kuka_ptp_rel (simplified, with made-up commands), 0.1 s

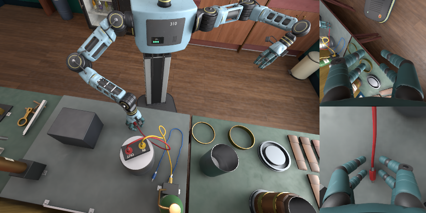R joints 46 56 -77 108 54 -64 118, 437 -213 23, 18 9 -98, 45 -89 0, 27, tips 18 -22 131, 19 22 131, -19 21 131, -19 -22 131. L joints 89 112 -84 87 120 -100 -92, 281 547 289, 11 -49 -86, -30 81 -50, 34, tips 18 25 131, 19 -25 131, -19 -25 131, -19 25 131. Torso joints 740. Base. Camera 823 -171 846, -52 13 -85, 17 98 4

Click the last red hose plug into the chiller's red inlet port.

R: GRIP(21.9)
R: SET_thumb({thumb_x 0.0, thumb_y 5.2, thumb_z -0.1})
R: SET_index({index_x 0.0, index_y -5.7, index_z -0.7})
R: SET_middle({middle_x 0.0, middle_y -5.4, middle_z -0.3})
R: SET_ring({ring_x 0.0, ring_y 6.5, ring_z -0.3})
L: GRIP(34.3)
